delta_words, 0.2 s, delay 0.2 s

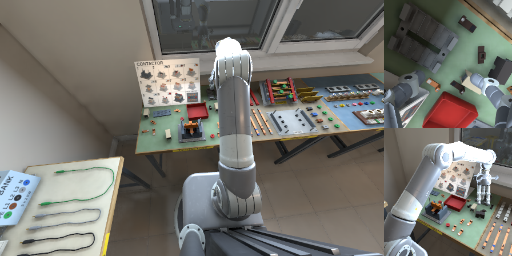R 177 605 730, 0 100 -1, 60 -1 -80, 77, tips 0 -51 176, 30 122 160, 0 49 178, -30 122 159. Base. Head -3 56. Camera 703, 0 83 56, 100 0 0

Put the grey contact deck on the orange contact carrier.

R right 7 down 38 away 56 tipaway 1 cw 8 open 34t500479500i500504497m500520500r500503497 B500500500
